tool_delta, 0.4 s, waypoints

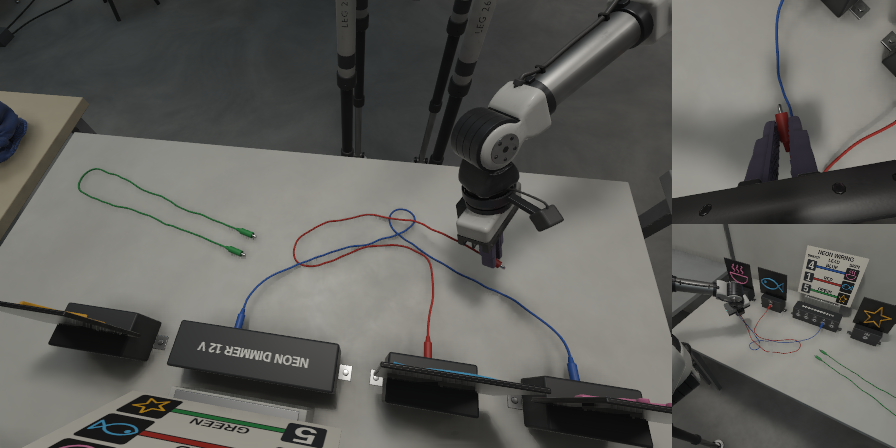R 231 539 212, 28 90 -35, -64 -10 -76, 11. Base. Camera 626, -5 89 46, 100 5 0

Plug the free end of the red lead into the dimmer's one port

R405613468473493552489 B500500500
